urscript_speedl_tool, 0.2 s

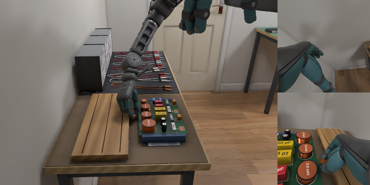R -24 488 764, 27 92 -28, -50 -12 -86, 6, tips 15 32 124, 15 62 125, 7 43 70, -10 40 62. L 118 55 339, 0 100 0, 90 0 43, 96, tips 15 12 123, 21 -106 124, 4 -106 125, -13 -107 122. Base. Camera 514, 0 45 89, 100 1 0

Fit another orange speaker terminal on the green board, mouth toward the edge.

speedl(in_tool([0.029, 0.011, -0.070, 0.00, 0.00, 0.00]), a=5) # right
rq_move(255) # right
set_thumb([0.000, 0.000, 0.000]) # right
set_index([0.000, 0.000, 0.000]) # right
set_middle([0.000, 0.001, -0.008]) # right
set_ring([0.000, 0.000, -0.008]) # right
speedl(in_tool([0.000, 0.000, 0.000, 0.00, 0.00, 0.00]), a=5) # left
rq_move(0) # left
set_thumb([0.000, 0.000, 0.000]) # left
set_index([0.000, 0.000, 0.000]) # left
set_middle([0.000, 0.000, 0.000]) # left
set_ring([0.000, 0.000, 0.000]) # left
set_base([0.000, 0.000, 0.00])
